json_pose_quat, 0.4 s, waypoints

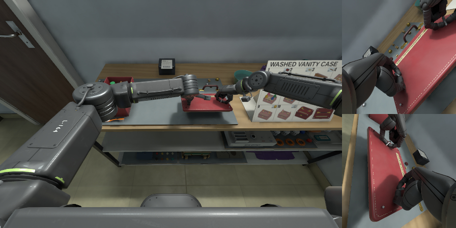R 567 -258 849, 0 1 -100, 66 75 1, 0, tips 14 32 90, 16 45 92, 6 37 57, -8 35 51, -18 34 46. L 565 -95 849, 0 0 -100, -98 20 0, 0, tips 15 -31 90, 16 -44 92, 6 -37 57, -8 -34 50, -18 -33 46. Base. Head 0 52. Camera 130 -2 1310, 61 0 -79, 0 -100 0
{"right": {"position": [0.567, -0.258, 0.849], "rotation": [0.001, 0.351, 0.936, 0.004], "gripper": 0.000, "thumb": [0.014, 0.032, 0.090], "index": [0.016, 0.045, 0.092], "middle": [0.006, 0.037, 0.057], "ring": [-0.008, 0.035, 0.051], "little": [-0.018, 0.034, 0.046]}, "left": {"position": [0.565, -0.095, 0.849], "rotation": [0.000, -0.632, 0.775, 0.000], "gripper": 0.000, "thumb": [0.015, -0.031, 0.090], "index": [0.016, -0.044, 0.092], "middle": [0.006, -0.037, 0.057], "ring": [-0.008, -0.034, 0.050], "little": [-0.018, -0.033, 0.046]}, "base": [0.000, 0.000, 0.000], "head": [-0.001, 0.907]}

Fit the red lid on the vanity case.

{"right": {"position": [0.561, -0.218, 0.873], "rotation": [0.000, 0.397, 0.918, 0.004], "thumb": [0.015, 0.035, 0.089], "index": [0.016, 0.041, 0.090], "ring": [-0.008, 0.034, 0.052]}, "left": {"position": [0.575, -0.056, 0.873], "rotation": [0.000, -0.594, 0.804, 0.002], "thumb": [0.015, -0.033, 0.089], "index": [0.017, -0.042, 0.090], "little": [-0.017, -0.033, 0.046]}, "head": [0.010, 0.907]}
